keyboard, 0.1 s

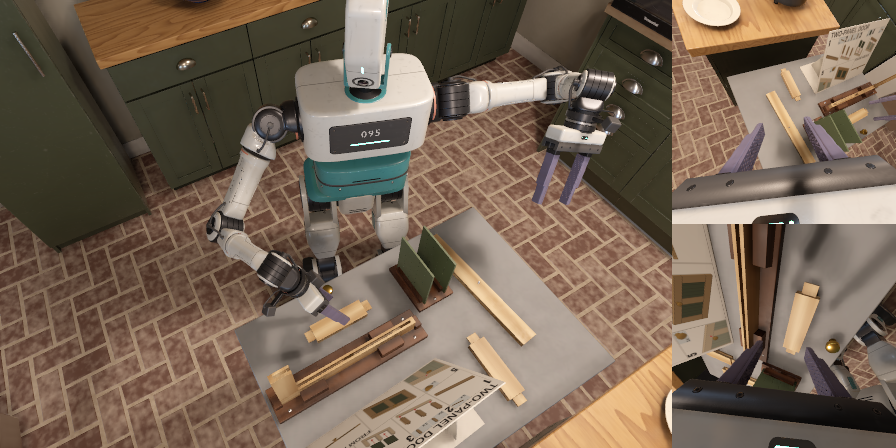R -21 1055 444, 50 87 1, -51 28 82, 78. L 496 821 619, -16 84 -52, -93 -30 -19, 73. Base. Camera 1171, -2 83 56, 100 2 0

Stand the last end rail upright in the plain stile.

R> d5 f12 w4 i4
